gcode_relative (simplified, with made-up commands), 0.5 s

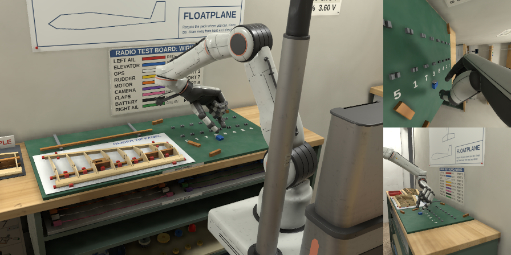R 531 -64 68, -58 -34 -74, 51 -86 0, 18, tips 21 38 176, 21 94 178, 9 61 106, -14 57 94, -30 55 85. Camera -654 720 669, 80 -45 -40, -47 -88 4

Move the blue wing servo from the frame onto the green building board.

G91 G1 X1.2 Y-0.9 Z-6.9 A-2.9 B7.5 C-14.9 S18.6
